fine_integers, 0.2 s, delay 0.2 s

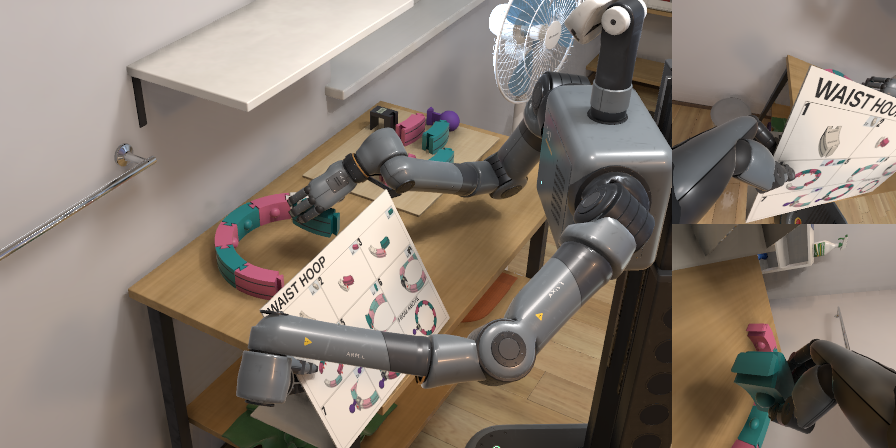R 593 -199 134, 56 -46 -69, 64 77 0, 32, tips 16 21 123, 26 69 125, 6 70 125, -14 63 121. L 581 301 148, -67 -55 -50, -74 44 51, 0, tips 17 -39 124, 24 -52 125, 6 -53 124, -13 -54 121. Camera 510 1409 1205, 1 -82 -57, -100 0 -2
59272,-19892,13436,7993,22248,-3349,3160,1628,2125,12342,2554,6920,12488,560,6952,12468,-1398,6260,12077,58062,30092,14804,12812,-16556,376,0,1742,-3905,12376,2389,-5198,12539,560,-5306,12408,-1318,-5386,12082

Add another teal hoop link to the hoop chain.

59067,-16423,12892,4642,23012,-1833,1703,1985,5384,11270,2357,4865,11803,560,5721,12075,-1416,5881,11934,58038,30082,14852,12820,-16548,358,0,2413,-7025,10864,2194,-3001,11503,560,-4530,12022,-1417,-5065,11960
